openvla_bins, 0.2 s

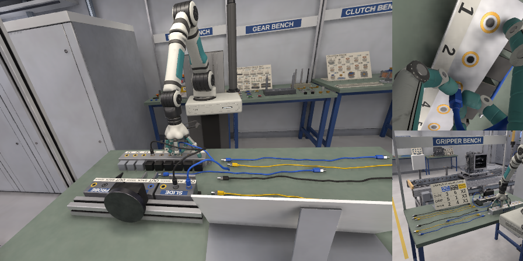R -73 107 814, 12 93 36, -63 35 -70, 10, tips 0 -13 132, 89 -29 145, 7 9 131, -5 12 132, -99 -32 141. Base. Camera 473, -11 -91 -41

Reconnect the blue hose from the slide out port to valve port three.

128 128 128 128 128 128 0 128 128 128 128 128 128 128 128 128 128 128 128 128 128 128 128 128 128
